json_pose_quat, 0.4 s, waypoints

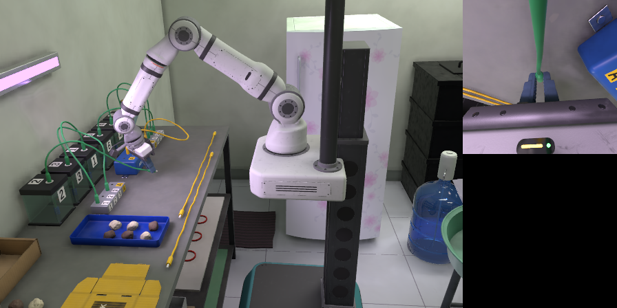R 564 24 841, -22 -27 -94, 77 -64 0, 11. Base. Camera 7 1367 1518, 17 -90 -41, -99 -16 -5
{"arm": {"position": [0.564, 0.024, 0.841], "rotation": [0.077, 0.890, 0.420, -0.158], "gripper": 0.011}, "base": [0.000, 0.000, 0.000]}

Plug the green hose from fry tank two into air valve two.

{"arm": {"position": [0.581, 0.105, 0.875], "rotation": [0.010, 0.965, 0.260, -0.041], "gripper": 0.000}}
